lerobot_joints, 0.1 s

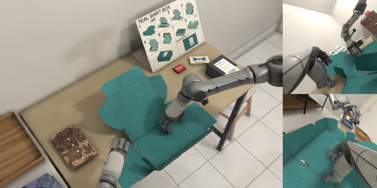R joints 61 41 -75 91 91 -48 -36, 626 -77 21, 0 -7 -100, 2 100 -7, 56, tips 13 15 134, 25 87 136, 6 86 135, -11 87 131. L joints 17 54 -42 94 -9 21 53, 625 221 107, 50 -54 -68, -36 58 -73, 55, tips 13 -15 134, 25 -87 135, 6 -87 135, -12 -87 131. Torso joints 760. Base. Camera 151 529 1148, 49 -41 -77, -64 -77 1
{"right_j1.pos": 61.3, "right_j2.pos": 41.4, "right_j3.pos": -75.4, "right_j4.pos": 91.2, "right_j5.pos": 90.8, "right_j6.pos": -48.4, "right_j7.pos": -35.9, "right_grip.pos": 54, "right_thumb_x.pos": 12.7, "right_thumb_y.pos": 14.7, "right_thumb_z.pos": 133.7, "right_index_x.pos": 24.9, "right_index_y.pos": 86.6, "right_index_z.pos": 135.6, "right_middle_x.pos": 6.1, "right_middle_y.pos": 86.4, "right_middle_z.pos": 135.0, "right_ring_x.pos": -11.4, "right_ring_y.pos": 87.5, "right_ring_z.pos": 131.1, "left_j1.pos": 16.6, "left_j2.pos": 54.5, "left_j3.pos": -42.3, "left_j4.pos": 94.3, "left_j5.pos": -8.8, "left_j6.pos": 21.5, "left_j7.pos": 52.8, "left_grip.pos": 54, "left_thumb_x.pos": 12.8, "left_thumb_y.pos": -15.2, "left_thumb_z.pos": 133.9, "left_index_x.pos": 24.6, "left_index_y.pos": -86.9, "left_index_z.pos": 135.2, "left_middle_x.pos": 6.4, "left_middle_y.pos": -86.9, "left_middle_z.pos": 135.3, "left_ring_x.pos": -11.5, "left_ring_y.pos": -86.9, "left_ring_z.pos": 131.0, "t1.pos": 760.1, "forward.pos": 0.0, "left.pos": 0.0, "turn_left.pos": 0.0}

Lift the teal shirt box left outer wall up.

{"right_j1.pos": 61.3, "right_j2.pos": 40.8, "right_j3.pos": -76.6, "right_j4.pos": 90.6, "right_j5.pos": 89.4, "right_j6.pos": -48.8, "right_j7.pos": -35.3, "right_grip.pos": 53, "right_thumb_x.pos": 12.5, "right_thumb_y.pos": 14.6, "right_thumb_z.pos": 133.7, "right_index_x.pos": 25.1, "right_index_y.pos": 84.9, "right_index_z.pos": 136.1, "right_middle_x.pos": 6.0, "right_middle_y.pos": 86.3, "right_middle_z.pos": 135.0, "right_ring_x.pos": -11.4, "right_ring_y.pos": 87.3, "right_ring_z.pos": 131.1, "left_j1.pos": 10.7, "left_j2.pos": 54.7, "left_j3.pos": -37.7, "left_j4.pos": 100.6, "left_j5.pos": -7.7, "left_j6.pos": 13.3, "left_j7.pos": 54.7, "left_grip.pos": 53, "left_thumb_x.pos": 13.1, "left_thumb_y.pos": -14.9, "left_thumb_z.pos": 133.9, "left_index_x.pos": 24.6, "left_index_y.pos": -87.0, "left_index_z.pos": 135.2, "left_middle_x.pos": 6.4, "left_middle_y.pos": -87.1, "left_middle_z.pos": 135.3, "left_ring_x.pos": -11.5, "left_ring_y.pos": -86.6, "left_ring_z.pos": 131.0, "t1.pos": 759.5, "forward.pos": 0.1, "left.pos": 0.0, "turn_left.pos": 0.0}
